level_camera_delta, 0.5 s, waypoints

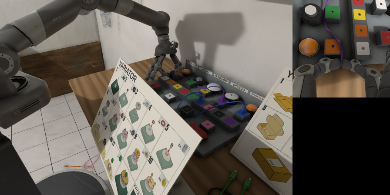R 103 500 938, 15 86 -48, -89 -10 -45, 0, tips 0 -14 157, 30 119 162, 0 7 160, -30 120 161. Base. Camera 1384, -2 56 83, 100 4 0

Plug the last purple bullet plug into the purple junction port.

R500492500499499501500t500505498i500486510m500491496r500485510 B500500500
